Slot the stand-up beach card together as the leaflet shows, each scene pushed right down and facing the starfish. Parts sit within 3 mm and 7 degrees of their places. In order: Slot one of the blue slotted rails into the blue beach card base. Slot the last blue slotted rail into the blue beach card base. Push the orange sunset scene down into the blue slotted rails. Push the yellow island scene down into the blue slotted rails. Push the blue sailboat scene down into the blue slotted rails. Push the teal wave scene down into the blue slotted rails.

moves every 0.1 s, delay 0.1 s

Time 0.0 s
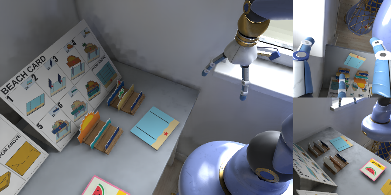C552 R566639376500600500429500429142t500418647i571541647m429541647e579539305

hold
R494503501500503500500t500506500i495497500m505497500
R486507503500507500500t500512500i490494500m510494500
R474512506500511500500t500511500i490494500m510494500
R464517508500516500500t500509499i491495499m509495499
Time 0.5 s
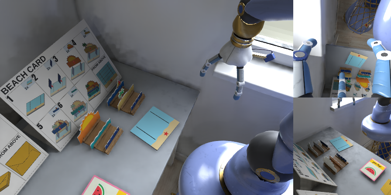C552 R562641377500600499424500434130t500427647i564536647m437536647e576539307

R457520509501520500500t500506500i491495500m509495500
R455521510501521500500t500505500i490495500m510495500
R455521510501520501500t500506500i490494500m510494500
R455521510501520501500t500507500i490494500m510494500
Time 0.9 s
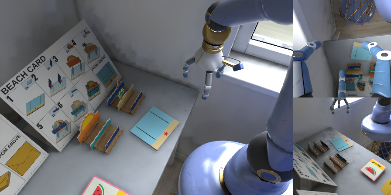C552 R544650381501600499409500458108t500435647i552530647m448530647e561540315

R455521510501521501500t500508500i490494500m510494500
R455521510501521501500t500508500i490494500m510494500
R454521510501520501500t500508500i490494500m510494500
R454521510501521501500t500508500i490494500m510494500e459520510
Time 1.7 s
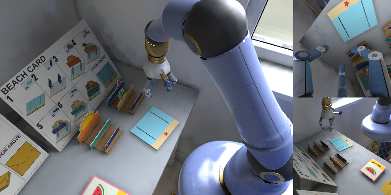C552 R505669389501600499402501519058t500456647i529516647m471517647e526556327

R461520508501520502500t500512500i495497500m505497500e472526504
R466518508501516501500t500513500i495497500m505497500e477524505
R475517506501509501500t500512500i496498500m504498500
R486516503t500503499i494497498m506497498
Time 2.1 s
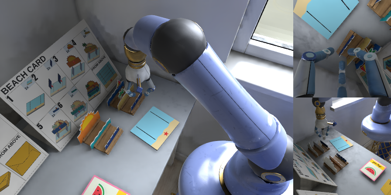C552 R489677392501600499410501544035t500471647i521512647m479512647e513567329

R495510501501501501500t500511495i483490492m517490492
R499504501t500504500i500499500m500499500
Rt500508498i494496497m506496497
Rt500496503i508505504m492505504
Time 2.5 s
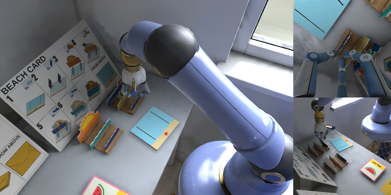C552 R487681393500600500411500546015t500480645i512507644m488507644e510571331

Rt500499501
R500505498
R500513495t500500501i501501501m499501501
R500517496t500504500i497498500m503498500
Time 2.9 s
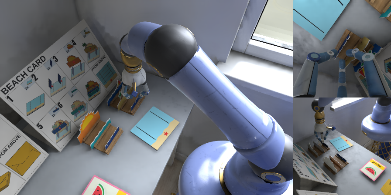C552 R487683392500600500411500546025t500479646i518510647m483510647e510571331

R500517498t500501500i498499499m502499499
R501513499t500505498i493496497m507496497
Rt500502500i499499500m501499500
R500501500499499501500t500504499i496497499m504497499
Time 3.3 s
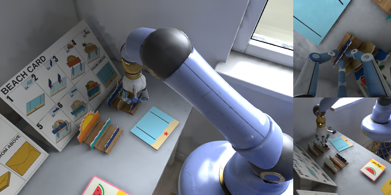C552 R487689391500600500411500546016t500482646i513508645m487508645e508574332

Rt500507497i492495496m508495496
R500499500500500500500t500503501i498499501m502499501
Ri499500502m501500502
Rt500500502i501501503m499501503
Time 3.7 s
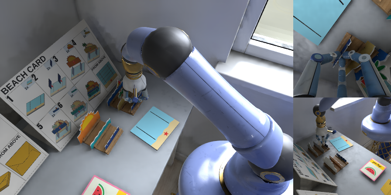C552 R487689391500600500411500546007t500487645i509505645m491505645e509574333

Rt500504501i497499501m503498501
R500500500t500505500i496497500m504497500
Rt500505500i496497500m505497500
Rt500500499i495497500m501500500
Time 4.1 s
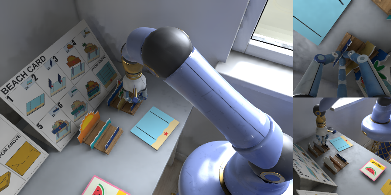C552 R487689391500600500411500546004t500489647i508505647m492505647e509574333

Rt500505497i495497496m505497496
Rt500510494i489493492m511493492
Rt500515492i485490488m517490488
Rm515491490
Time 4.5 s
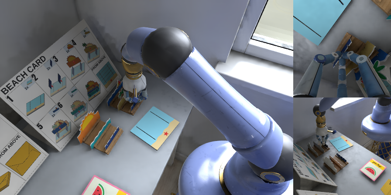C552 R487689391500600500411500546000t500491646i506504646m494504646e509574333

Ri486491490
Rm515491490
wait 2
R500493500
R500483500
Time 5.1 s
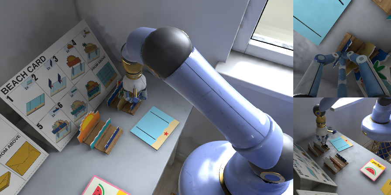C552 R487689391500600500411500546000t500491646i506504646m494504646e509574333

R505479496500495500500
R513484491501488500500
R516490489501481500500e512484492
R514495490501476499500e511487495
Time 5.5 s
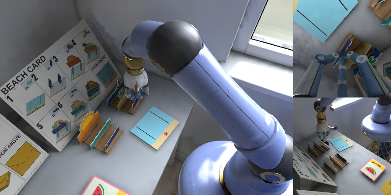C552 R489682390499600501407499538000t500491646i506504646m494504646e513568330

R512498491501473499500e512488499
R513499491501471499500
R515500489502471499500
R516500488502472499500
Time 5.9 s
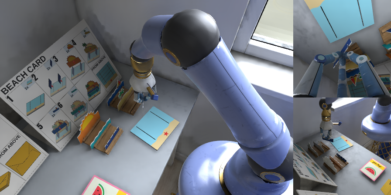C552 R495681386499600503400499499000t500491646i506504646m494504646e518562329

R516500488501472499500
R515500489501471499500
R514501490501471499500
R513501491501472499500t500512494i487490490
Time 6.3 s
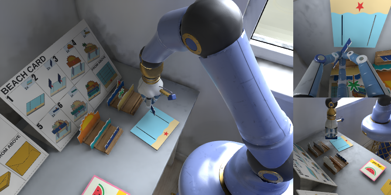C552 R502681381498600505409500458000t500491646i506504646m494504646e526556329

R513502490501474499500
R515503489501476500500
R514506490501483500500
R509511494
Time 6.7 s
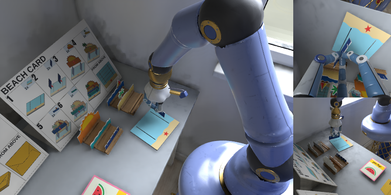C552 R507682376496600506433501426000t500491646i506504646m494504646e533553331

R503511497500498500500
hold
hold
hold
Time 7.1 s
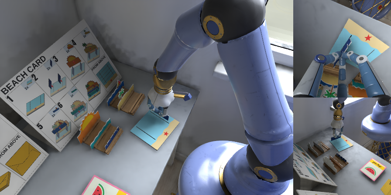C552 R510685375495600506438502421000t500491646i506504646m494504646e534553333

R500501500
R501503498500502500500
R501506497500503501500
R500506498
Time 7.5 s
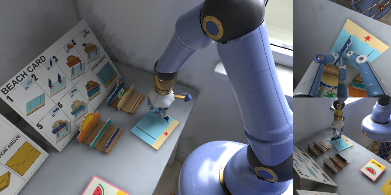C552 R510686374495600506437502422000t500491646i506504646m494504646e533554333

R500504500
R500502500
R501501500
R502501500
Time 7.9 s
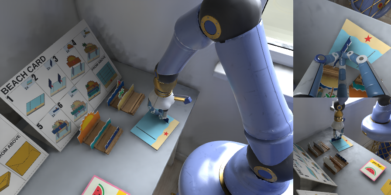C552 R510688374494600506436501423000t500491646i506504646m494504646e533554334

hold
R501501499
R501501498
R501502499
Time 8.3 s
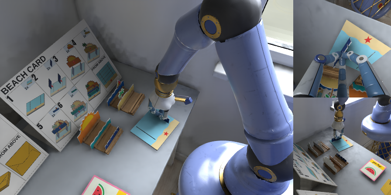C552 R511688374494600506436501423000t500491646i506504646m494504646e533554335

R501502499499500499500e496502499
R501502500498500498500e492504498
R499502501498500497500e491504498
R498502502498500497500
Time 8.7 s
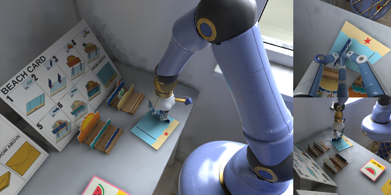C552 R511689373496600505436501423000t500491646i506504646m494504646e532555334

R498502501498500497500
R499501501
hold
hold
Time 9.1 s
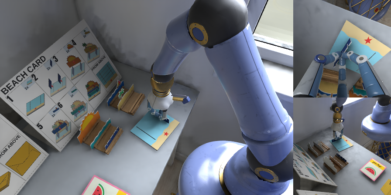C552 R510690374499600502436501423000t500491646i506504646m494504646e529557335

R500500500
Rt500510495i490492493m511493493
Rt500503499i497497498m504498498
R500499500t500499500i501500500m499500500
Rt500499500i501501500m499501500
Rt500498500i501501500m498501500
R500499500t500498499i502501499
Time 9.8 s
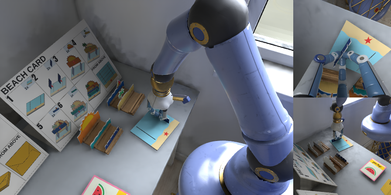C552 R510690374499600502436501423003t500489647i507505646m493505646e529557334

Rt500495500i505503500m495502500
R500499500t500495500i506503500m494502500
Rt500497500
hold
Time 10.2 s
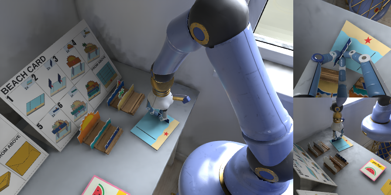C552 R510690374499600502436501423011t500485647i511507646m489507646e529557334

hold
R500488499
R497478498500501500500
R488479494500506500500
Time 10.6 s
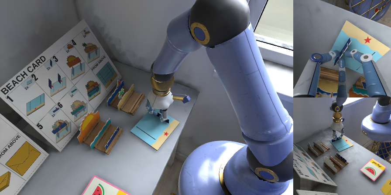C552 R510688374499600502436501423016t500484646i514508646m486508646e530556333

R479486489499513500500t500497500i503501500m497502500
R475491487499520500500t500495500i504502500m495503500
R475495487500526501500
R471497486500529501500
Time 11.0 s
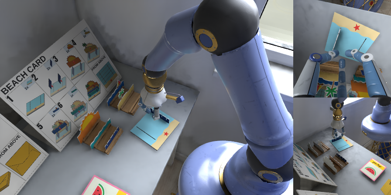C552 R503681370500600502424501435020t500482646i516509646m484509646e529553326

R468497484500529501500
R466497482499529501500e480508478
R466497482499529501500
R466498483500529501500
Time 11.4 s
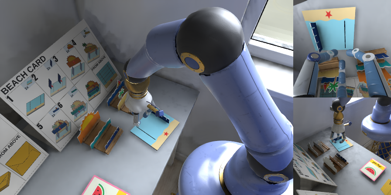C552 R490679363500600501404501474026t500479646i518510646m482511646e521556317

R466498483500529501500
R469498484500529501500
R473499486500528501500
R475500487500526502500
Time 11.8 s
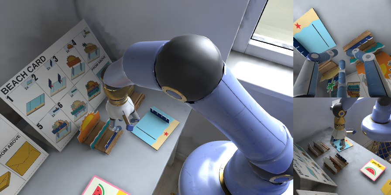C552 R476679355501600501401501517026t500479646i518510646m482511646e513561308

R477501488499521502500
R483506491499512501500
R490510495
R495507498
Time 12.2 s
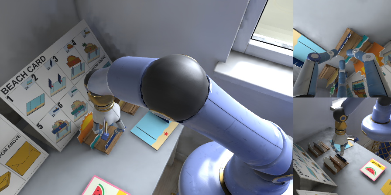C552 R466680350500600500411501545026t500479646i518510646m481511646e508565304

hold
hold
hold
hold
R502508498
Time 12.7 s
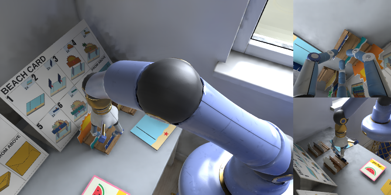C552 R465682350500600500411500546026t500479646i518510646m481511646e507567304

R504515497t500502500i498499500m502499500
R503517497t500504500i497498500m504498500e494508499
R502515499t500504500
R501509500t500501500m501499500
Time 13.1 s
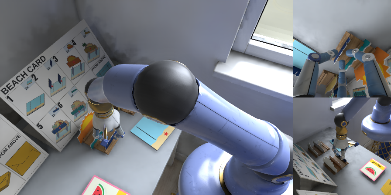C552 R466687349500600499411500546023t500481646i517510646m483510646e506569304

R500503500t500505498i493496497m507496497
Rt500501499i499499499m502499499
Rt500505498i495497497m506497497
Rt500502502i499500502m501500502
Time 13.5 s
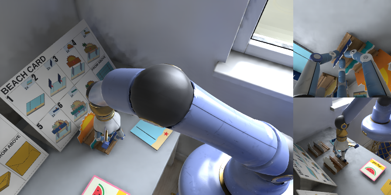C552 R466689349500600500411500546012t500485645i512507645m488507645e505570304

Ri499500502
Rt500502501i500500502m500500502
Rt500505500i497498501m503498501
Rt500506500i496497500m504497500
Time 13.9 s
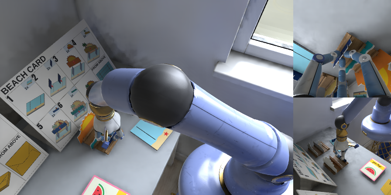C552 R466689349500600500411500546010t500487647i511507646m489507647e505570304

Ri496497500m504497500
Rt500500499i499499499m505497499
Rt500499499m506496499
Rt500508497i493495496m507495496
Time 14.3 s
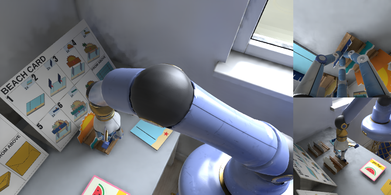C552 R466689349500600500411500546004t500490648i509506647m491506648e505570304

Rt500514494i487492493m510493493
Rt500517491i483490489m514491489
Rm514490489
R500498500t500515492i486490490
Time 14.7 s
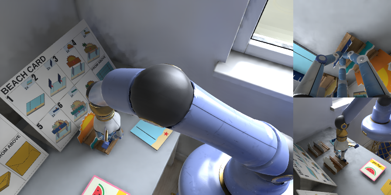C552 R466689349500600500411500546000t500492647i506505646m494505647e505570304

R501488500t500514493i486489490
R502479501500499500500m513489490
R510481502500493500500
R518488504501486500500t500514492i485490490m514490489
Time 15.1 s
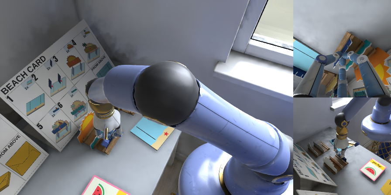C552 R466685349500600500411500545000t500492647i506505646m494505646e507567304

R519493505501479500500
R517497504501474499500
R517499505502471499500
R518499504502471499500e512490507
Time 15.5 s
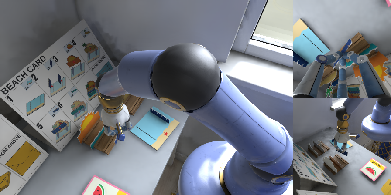C552 R474681351499600501402499517000t500492647i506505646m494505646e513561307

R520500504502471499500e512490508
R521501505502472499500e513490510
R521501505501472500500e514490512
R520501504501471500500e515491512
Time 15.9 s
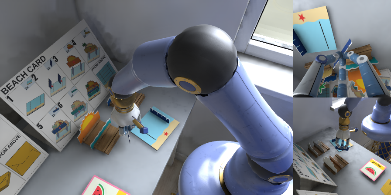C552 R482681353498600504403499474000t500492647i506505646m494505646e519556311

R518501504502471499500
R516501504502472499500
R518502504502475499500
R520504505501479499500
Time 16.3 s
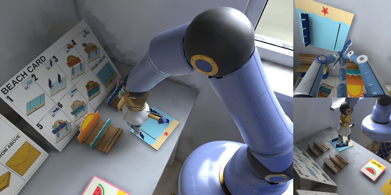C552 R490682355496600505423500436000t500492647i506505646m494505646e525553316

R515509504500487500500
R508513502
R503509501
hold
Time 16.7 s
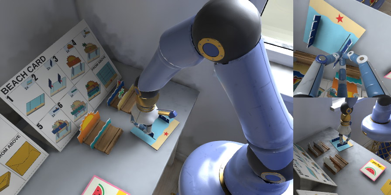C552 R496685356494600505438500422000t500492647i506505646m494505646e528553322

hold
hold
R501502499501500499500
R502505499502500498500
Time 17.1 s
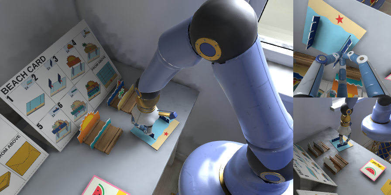C552 R496686356495600505438500422000t500492647i506505646m494505646e527553322

R501505499
R500504500
R501502500
R502501500
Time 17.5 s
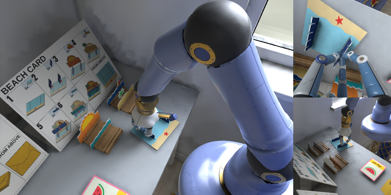C552 R496688356496600507438503422000t500492647i506505646m494505646e525554321

R502501500
hold
R501501499
R501501498
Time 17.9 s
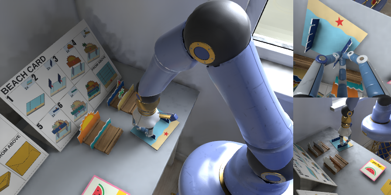C552 R497688356496600507438503422000t500492647i506505646m494505646e525554322

R501502499
R501502499499500499500
R500502500498500498500
R499502501497500497500
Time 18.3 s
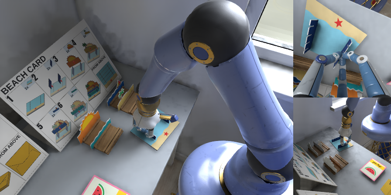C552 R498689356497600506438503422000t500492647i506505646m494505646e525555322

R499502502497500497500
R498502502498500497500
hold
R499501500
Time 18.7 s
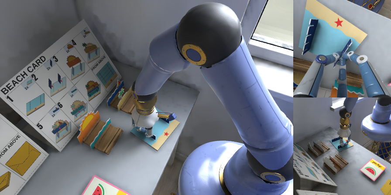C552 R497690356501600502438503422000t500492647i506505646m494505646e522557323

hold
hold
R500500500t500507496i492495495m508495495
Rt500500501i499500500m501500500
R500500500t500499500i501500500m499500500
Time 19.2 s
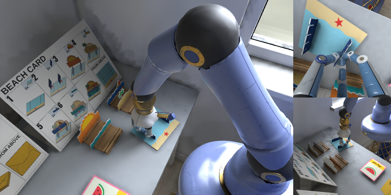C552 R497690356502600502438503422000t500492647i506505646m494505646e522557323

Rt500499500i501501500m499500500
R500500500t500498499i502501499m498501499
R500499500t500498499i502501499m498501499
Rt500493499i506502500m493503500
hold
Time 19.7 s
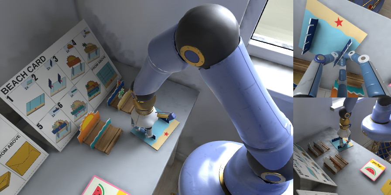C552 R497690356502600502438503422005t500489647i508507646m492507646e522557323

Rt500496500m495501501
hold
R500498500
R500488500
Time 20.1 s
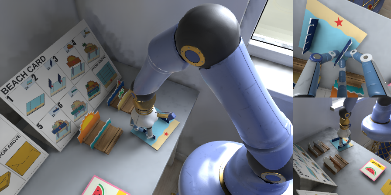C552 R497690356502600502438503422016t500483646i513508646m486508647e522557323

R497478500500501500500i501500501
R486475501500507500500
R475478502500514500500t500497500i503501500m497501500
R469482503500521501500t500496500i504502500m496502500
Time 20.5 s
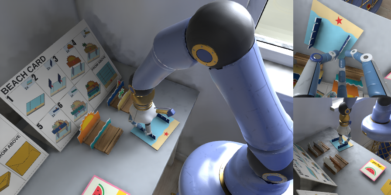C552 R495682356502600502434503424017t500483647i514509647m486508647e526553319

R468486504500526501500t500496500e485507488
R465486504500529501500e482511488
R461486503500529501500e482512490
R460486504500529501500e481514492
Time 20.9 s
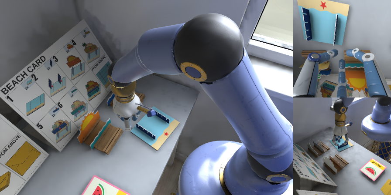C552 R481675357502600501412502453025t500479647i518510647m482510647e520556314

R460486504500530502500e480515493
R459486504500530502500e481517494
R460486504500529502500e481518496
R464487504500529502500
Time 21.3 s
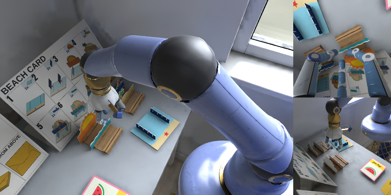C552 R463669359502600500400502496026t500479647i518511647m482510647e512563311

R467489503500529502500
R470491502500525502500
R474494502500520501500
R481501502500512501500
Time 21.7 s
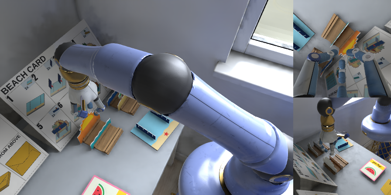C552 R448665360501600499407501536026t500479647i518511647m482510647e504570310

R488507501
R494505501
hold
R500500500
